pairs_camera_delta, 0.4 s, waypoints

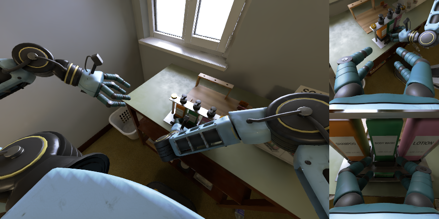R 113 82 553, 49 -19 85, 82 44 -37, 51, tips 18 -34 131, 19 33 131, -19 33 131, -19 -33 131. L -147 -56 409, 75 28 60, 22 75 -63, 49, tips 18 33 131, 19 -32 131, -19 -33 131, -19 33 131. Base. Camera 531, 0 -64 -77

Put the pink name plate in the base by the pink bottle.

R: position x=-1 y=-10 z=-48 grip=-1 thumb thumb_x=+0 thumb_y=+1 thumb_z=+0 index index_x=+0 index_y=+0 index_z=+0 middle middle_x=+0 middle_y=+0 middle_z=+0 ring ring_x=+0 ring_y=+1 ring_z=+0 | L: position x=+0 y=+0 z=+0 grip=+1 thumb thumb_x=+0 thumb_y=+0 thumb_z=-1 index index_x=+0 index_y=-1 index_z=-1 middle middle_x=+0 middle_y=-1 middle_z=+0 ring ring_x=+0 ring_y=+0 ring_z=+0 | base forward=+0 left=+0 turn_left=+0.0
